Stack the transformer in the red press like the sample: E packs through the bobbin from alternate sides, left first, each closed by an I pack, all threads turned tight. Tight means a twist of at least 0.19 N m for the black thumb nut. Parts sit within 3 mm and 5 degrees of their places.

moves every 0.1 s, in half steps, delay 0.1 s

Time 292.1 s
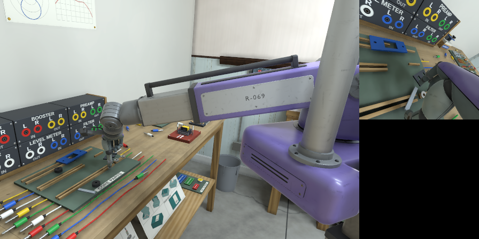C518 R440605441500600500467500594036t515510622i515585622m507536587r492532578l482532571e477548412

R501522502500504500500
R500514500
hold
Rt500501500i500493500
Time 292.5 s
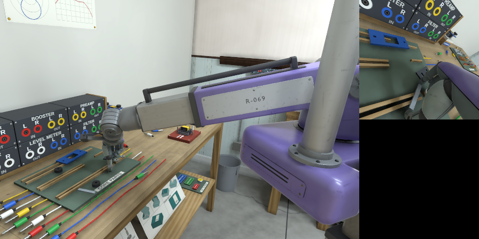C518 R440609441500600500469500595036t515509622i515585622m507536587r492532578l482532571e477552412

R503502501t500504500i499490500
Ri500491500
Rt500501500i500498500
Rt500506500i501494500m500500498r500499498l501500499
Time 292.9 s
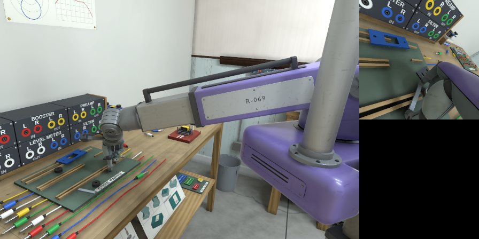C518 R440609441500600500469500595032t515510622i515579623m507536587r492532578l482532571e477552412

Rt500509499i501490500m500498496r500499496l502499496
R503498501m500498496
R503486501t500511499i501488500m500498496r500499496l502499496
R501470502m500498496r500499496l501499496
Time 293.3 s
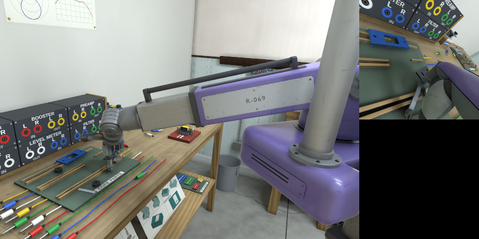C518 R441609441500600500469500595030t515511622i515579623m507534583r492531575l483531567e477552412

R502460499m500498496r500499496l501499496
R502462499i501488499m500499496r500499496l501499496
R502476499m500499496r500499496l501500497
Rm500499496r500499496l501500497
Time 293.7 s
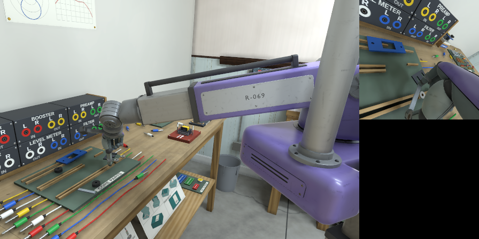C518 R441603441500600500469500595029t515511623i515578623m507532578r492529570l484530561e477547412

Rm500499496r500499496
Rm500500497r500499496l500501498
hold
R503486503m500501498r499500497l500501499
R507466508
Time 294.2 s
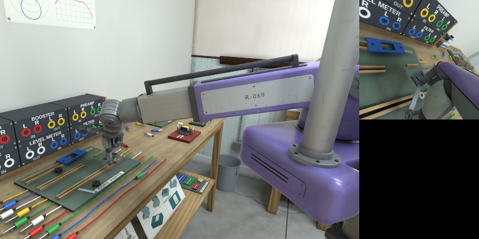C518 R441602441500600500469500595029t515511623i515578623m507532573r492528566l483531558e477546412

R520450525500494500500m500501498r500501498
R539448548500486500500
R557458569500480500500
R569474584500478500500
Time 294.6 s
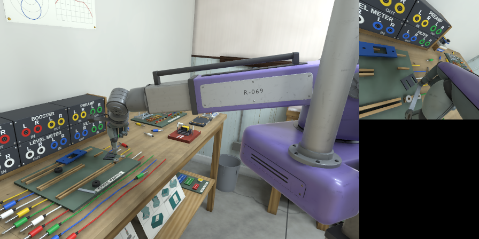C518 R445593448500600500464500593029t515511623i515578623m507533571r492529565l483531557e482539416

R572490587500476500500
R573498588501476502500
R573498588501476502500
R573498590500476500500
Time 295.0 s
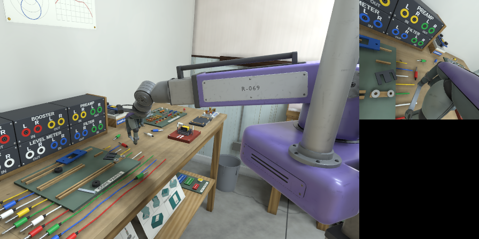C518 R460592464500600500449500586029t515511623i515578623m507533571r492529565l483531557e498536431

R573498590500476500500
R573498590502476499500
R573498588502476499500
R573498588502474499500
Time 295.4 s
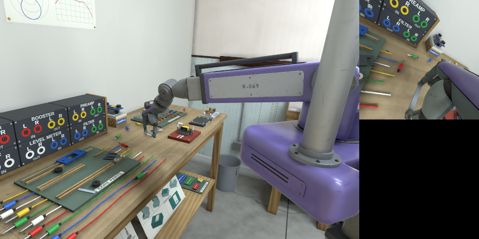C518 R474591482500600500435500576029t515511623i515578623m507533571r492529565l483531557e514536447

R573498588500474500500
R573498588500476500500
R573498588502476499500
R573498588502476499500
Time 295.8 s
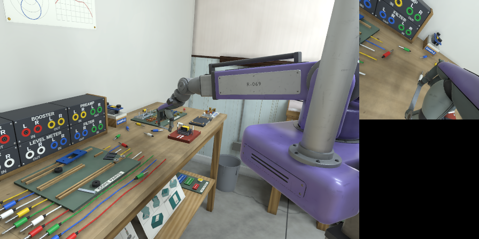C518 R489592499500600499423500564029t515511623i515578623m507533571r492529565l483531557e528536464

R573502588502476499500
R570506587500476500500
R564518577500478500500
R552532562502482499500
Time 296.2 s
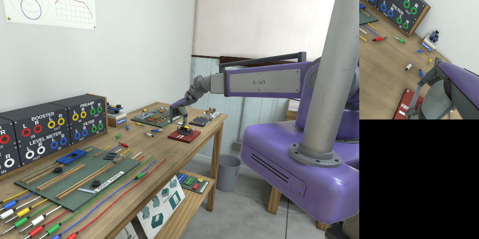C518 R503592516500600499414500551029t515511623i515578623m507533571r492529565l483531557e540537482

R537542542502488499500
R519544523
R509534507500498500500
R503516501
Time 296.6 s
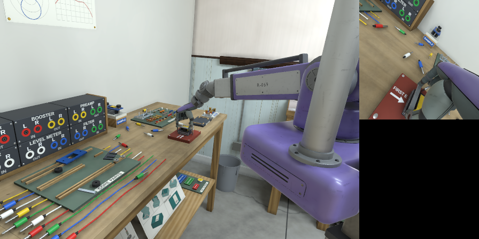C518 R509601524500600500410500544029t515511623i515578623m507533571r492529565l483531557e547544493

hold
hold
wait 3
R503498497
hold
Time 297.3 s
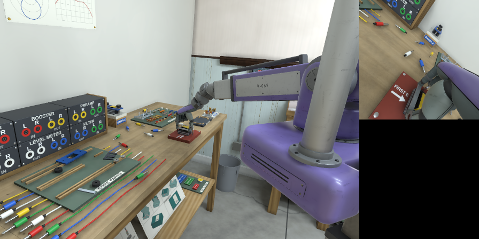C518 R509602524500600500410500544029t515511623i515578623m507533571r492529565l483531557e547545493

hold
hold
R502498499500498500500
R503502501498498501500
R504506505
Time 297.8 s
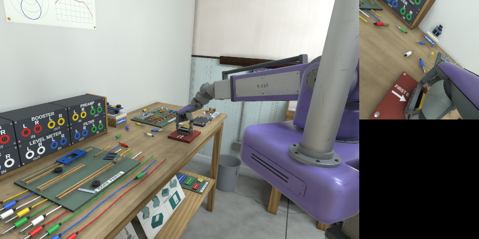C518 R509602523500600500410500544029t515511623i515578623m507533571r492529565l483531557e547545493

R503510508
R502510506
R503508503498500501500t501509499i500491500m500500499r499500498
R503504501t500504500i500496500r500500499
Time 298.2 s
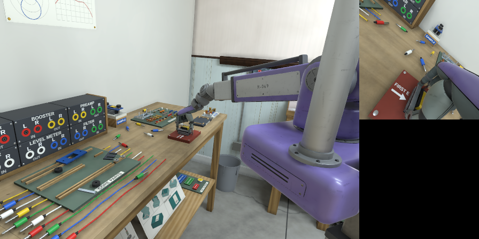C518 R509604524500600499410500543029t515511623i515578623m507533571r492529565l483531557e547547494

Rt500499500i501500500m500500501r501500500
R502500499i501500500m500500501r501500500
Rt500499500i500501500r499500500
Rt500499500r499500500
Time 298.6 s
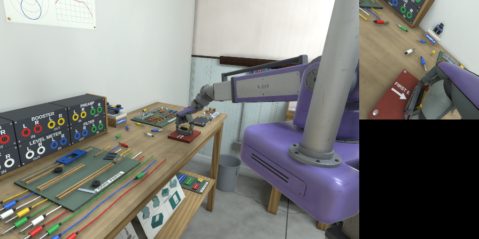C518 R510605525499600498410500543031t515510623i516580623m507533571r493529565l483531557e547548495

Rt500498500i500502500
Rt500495500i500506500m500500503r500500503l500500502
Rt500497499m500502508r499501507l500500506
Rt501500499m500502511r499501505l500499507
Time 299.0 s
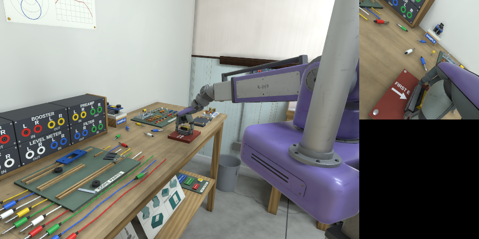C518 R510605525499600498410500543037t515506623i515584623m507533573r492529567l483531558e547548495

Rt501503500m499503510l500501508
Rt500502500m499502507r500501503l500501505
Rm500502504r500501503
Rr500501503l500501502
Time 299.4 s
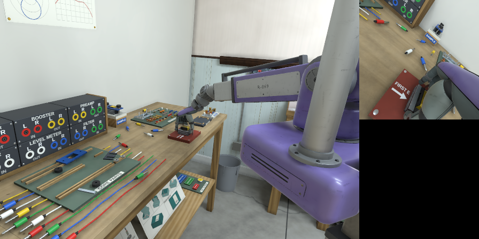C518 R510605525499600498410500543038t515508622i515586623m506536584r492530574l482531566e547548495

Rm500500502r500501503l500501502
Rm500500501l500501502
R502492499r500500502l500501502
R501480496l500500503
R499464492l500500502
